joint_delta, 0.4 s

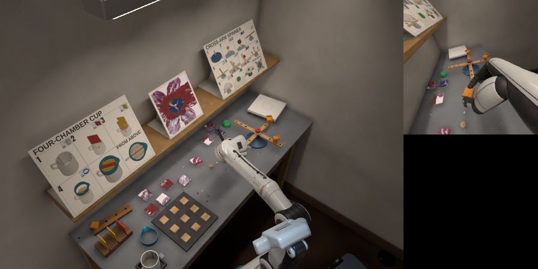R joints 2 -6 104 -65 65 112, 645 -156 988, 66 -4 -75, -12 -99 -6, 14, tips 22 42 176, 22 91 178, 9 64 89, -14 61 79, -31 59 72. Torso joints 256. Base. Camera -251 599 2202, 60 -39 -70, -55 -84 0

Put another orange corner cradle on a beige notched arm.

R599599416472495570486t501516496i502483495m500500500r500500500l501499501 B500500500
